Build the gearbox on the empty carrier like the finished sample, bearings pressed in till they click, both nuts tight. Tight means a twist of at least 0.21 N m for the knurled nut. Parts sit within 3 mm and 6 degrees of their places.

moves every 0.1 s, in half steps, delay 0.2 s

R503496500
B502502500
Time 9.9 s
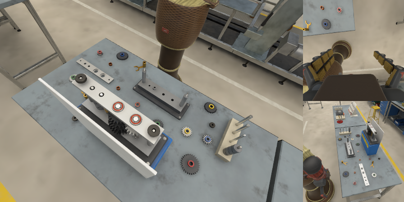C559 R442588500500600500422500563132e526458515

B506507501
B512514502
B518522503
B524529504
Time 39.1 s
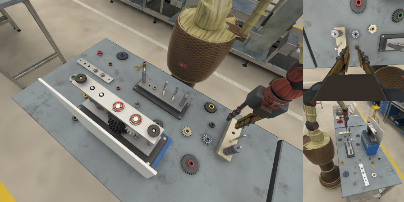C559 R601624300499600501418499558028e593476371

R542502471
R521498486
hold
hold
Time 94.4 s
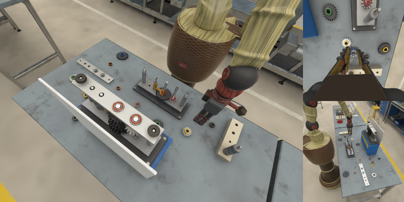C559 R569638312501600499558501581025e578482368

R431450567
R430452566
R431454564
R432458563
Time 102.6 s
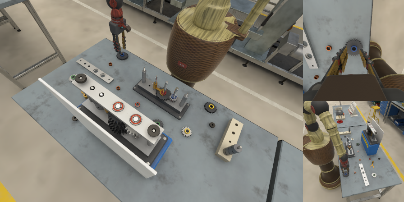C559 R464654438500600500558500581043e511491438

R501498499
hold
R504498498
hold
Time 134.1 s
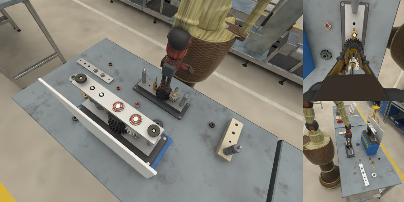C559 R533642354500600500551500586026e555476388

hold
hold
hold
R497470503
R497442503
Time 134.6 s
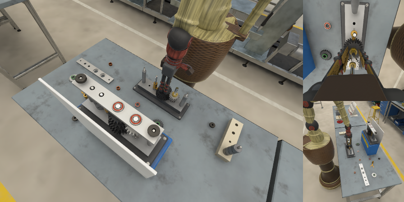C559 R533642354500600500551500586038e555476388

R499416501500496500500
R496408504500486500500
R467426500500464500500
R439456499501444499500
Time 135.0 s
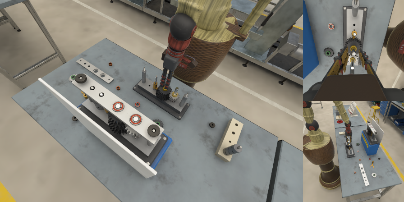C559 R533630354500600500549500587037e559470394

R412486496501432499500
R399504495501430501500
R397514498501432501500
R398518499501434501500
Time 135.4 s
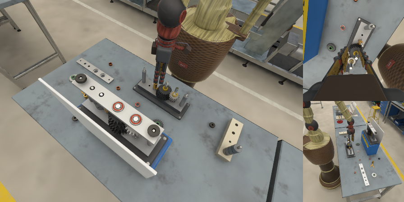C559 R519622353501600499510501600038e557466399

R398520499499434501500
R397520498499436501500
R395520497500436503500
R395522497500436503500
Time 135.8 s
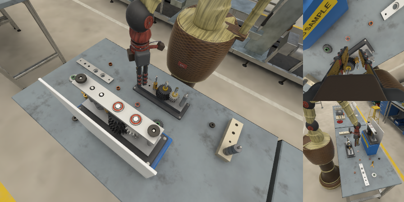C559 R497627352501600500462501592038e544472396

R395522497500436503500
R396522495499436504500
R398522497500436503500
R398522497500436503500
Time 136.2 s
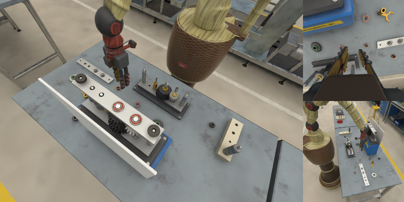C559 R475632350501600500424501565038e530482393

R398522497499436501500
R399522495497436503500
R399526495499436504500
R402530495500434503500
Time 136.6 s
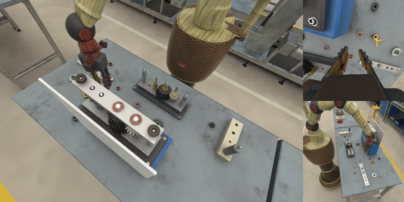C559 R452637349502600500403502524038e517493391

R411534495500434503500
R425538494497436503500
R452538497497450503500
R476532500500464503500
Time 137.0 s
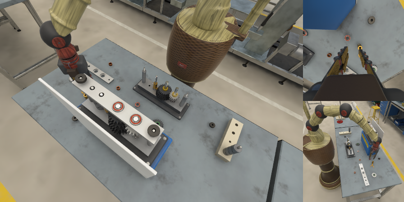C559 R432645348501600500403501476038e504508390

R493516499500482503500
R501502499499494504500
hold
hold
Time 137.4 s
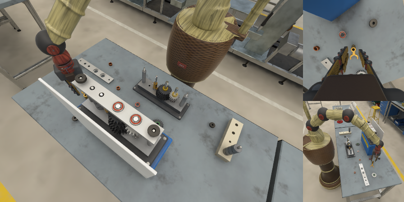C559 R426651348501600500411501455038e499517389

R503496500500500500500
hold
R503508500
R501526501
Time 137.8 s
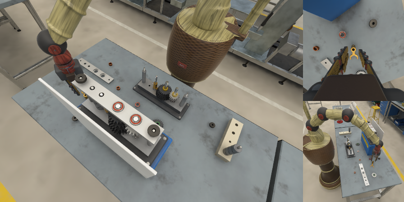C559 R426651348500600500411500455038e499517389

R503540503500498500500
R501542501
R504538501
R504528501
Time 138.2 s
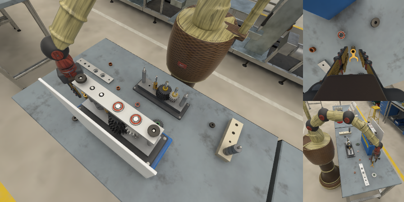C559 R426657348500600500411500454038e498521388

R504516501
hold
hold
R503494500500500500462
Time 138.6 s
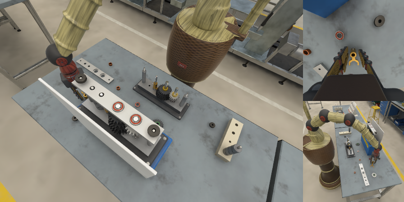C559 R426664348500600500411500454037e497526388

R503496500
hold
hold
hold
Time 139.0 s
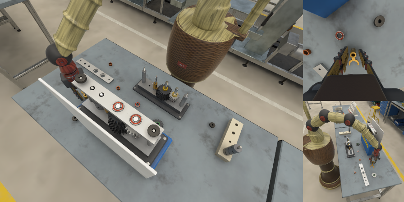C559 R426664348500600500411500454037e497526388

hold
hold
hold
hold
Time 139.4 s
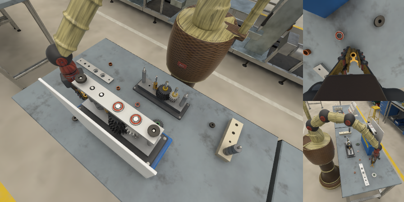C559 R426664348500600500411500454020e497526388

hold
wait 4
R506494500
hold
hold
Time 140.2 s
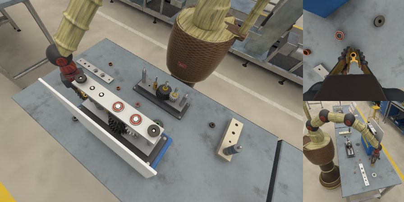C559 R426664348500600500411500454019e497526388

hold
R506470500499512501500
R513444501499526501500
R531426504500550500500
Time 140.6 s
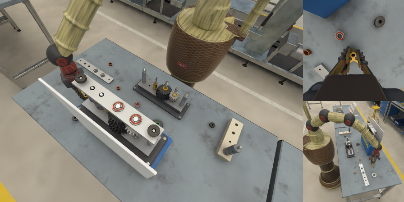C559 R427663348501600500411501455019e497526387

R559430510501570499500
R575438509501580499500
R587444508501582499500
R595454511501584499500
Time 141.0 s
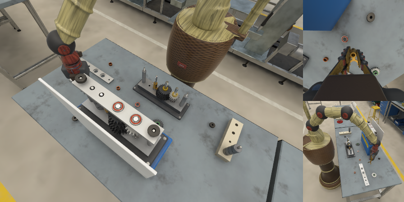C559 R435650349499600499400499494019e502513389

R601456513501584499500
R606460514500582497500
R607460513500582497500
R607462513500584497500
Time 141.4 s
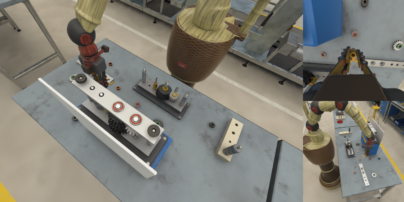C559 R455641351499600500415499552019e514496391

R607460513500584497500
R607460513500582497500
R607460513500582497500
R607462513500584497500
